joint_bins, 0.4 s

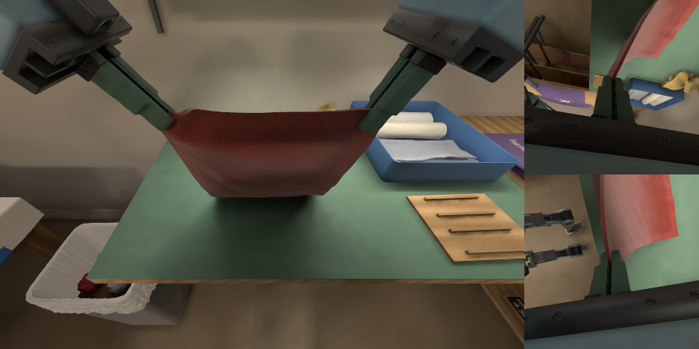R joints 145 41 -72 106 122 -96 -15, 432 -127 297, 0 34 -94, 100 -1 0, 3. L joints 147 49 -78 109 129 -79 159, 432 116 302, 0 -57 -82, 100 0 0, 3. Torso joints 310. Base. Head 0 45. Camera 225 0 413, 71 0 -71, 0 -100 0

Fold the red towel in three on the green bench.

139 115 134 99 134 110 122 1 141 115 130 99 139 111 124 10 129 128 128 128 128 128
